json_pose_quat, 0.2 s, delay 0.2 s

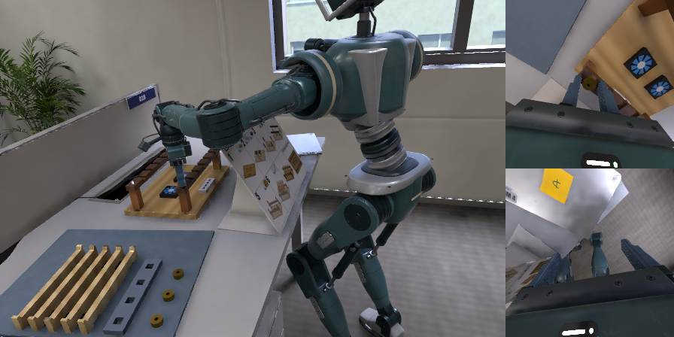R 327 -133 209, 0 0 -100, 0 -100 0, 110. L 302 505 127, 0 0 -100, 91 -41 1, 32. Base. Camera -602 930 605, 71 -55 -43, -64 -76 -9
{"right": {"position": [0.327, -0.133, 0.209], "rotation": [0.000, -1.000, 0.000, 0.000], "gripper": 0.110}, "left": {"position": [0.302, 0.505, 0.127], "rotation": [0.003, 0.838, 0.545, 0.001], "gripper": 0.032}, "base": [0.000, 0.000, 0.000]}

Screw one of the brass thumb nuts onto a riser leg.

{"left": {"rotation": [0.005, 0.522, 0.853, 0.002]}}
